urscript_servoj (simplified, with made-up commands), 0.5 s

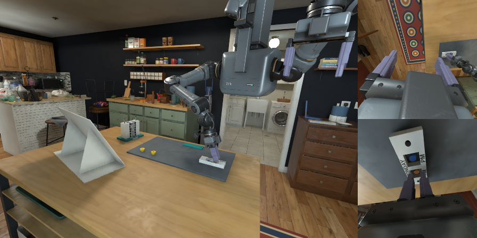R joints 71 18 -103 97 -55 -10 56, 365 42 49, -10 34 -94, -96 -29 0, 16. L joints 141 32 -143 76 -84 45 116, 542 374 470, 0 0 -100, 0 -100 0, 94. Torso joints 775. Base. Camera 1086 425 432, -72 -66 -23, -68 73 5
right: servoj([1.2339, 0.3158, -1.7995, 1.6950, -0.9552, -0.1713, 0.9820])
right: rq_move(211)
left: servoj([2.4678, 0.5566, -2.4933, 1.3258, -1.4574, 0.7807, 2.0300])
left: rq_move(0)
set_torso([0.775])
set_base([0.000, 0.000, 0.0000])

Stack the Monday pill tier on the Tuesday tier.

right: servoj([1.2968, 0.1535, -1.8477, 1.6340, -1.1742, -0.2573, 1.1505])
right: rq_move(79)
set_base([0.000, 0.000, -0.0001])
